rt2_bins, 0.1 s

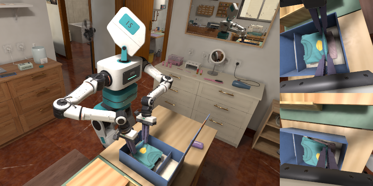R 420 -324 89, 25 16 -95, -97 5 -24, 7. L 427 -209 90, 22 -29 -93, -97 5 -24, 7. Base. Camera 839 -940 924, -47 73 -50, 82 58 6

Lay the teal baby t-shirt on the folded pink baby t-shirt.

0 127 128 128 128 126 128 248 127 128 128 128 126 128 247 128 128 128
